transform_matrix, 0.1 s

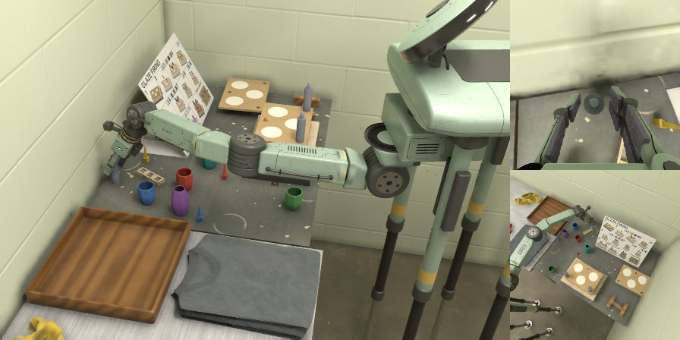R 978 -320 66, 45 -21 -87, -42 -91 1, 48. Base. Camera 686 1216 1158, -8 -80 -59, -100 8 3
matrix: 0.788 -0.421 0.450 0.978 -0.362 -0.907 -0.215 -0.320 0.499 0.006 -0.867 0.066; gripper: 0.048
base: 0.000 0.000 0.000

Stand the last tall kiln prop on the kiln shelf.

matrix: 0.788 -0.421 0.450 0.978 -0.363 -0.907 -0.215 -0.320 0.498 0.006 -0.867 0.066; gripper: 0.021
